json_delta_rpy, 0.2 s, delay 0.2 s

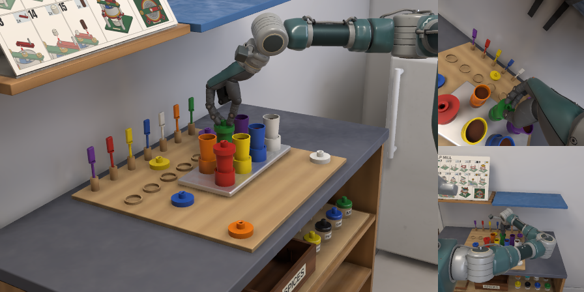R 625 -202 121, -3 6 -100, 100 6 -3, 10, tips 16 32 124, 24 57 125, 5 56 124, -10 43 56, -22 42 51. Base. Camera -54 961 613, 47 -79 -38, -86 -50 -2

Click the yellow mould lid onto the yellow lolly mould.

{"arm": {"position": {"x": 6.5, "y": 6.1, "z": 6.0}, "rotation": {"roll": -0.4, "pitch": -0.2, "yaw": -5.5}, "grip": 0.24, "thumb": {"thumb_x": -1.1, "thumb_y": -2.7, "thumb_z": -0.1}, "index": {"index_x": 0.0, "index_y": 4.0, "index_z": 1.0}, "middle": {"middle_x": 0.0, "middle_y": 5.1, "middle_z": 1.1}, "ring": {"ring_x": 0.2, "ring_y": -0.8, "ring_z": 3.0}, "little": {"little_x": -0.7, "little_y": -1.2, "little_z": 4.3}}}
